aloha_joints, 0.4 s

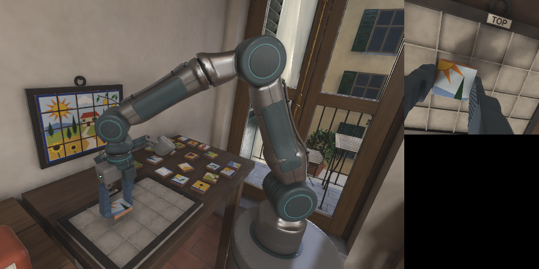R joints -35 20 105 -5 59 -136, 440 269 913, -2 -10 -100, -11 -99 10, 55. Torso joints 46. Base. Camera 27 610 1332, 44 -83 -35, -86 -50 10
[-0.615, 0.343, 1.831, -0.080, 1.038, -2.373, 0.61, 0.046, 0.000, 0.000, 0.000]

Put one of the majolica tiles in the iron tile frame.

[-0.625, 0.360, 1.814, -0.078, 1.023, -2.424, 0.54, 0.046, 0.000, 0.000, 0.000]
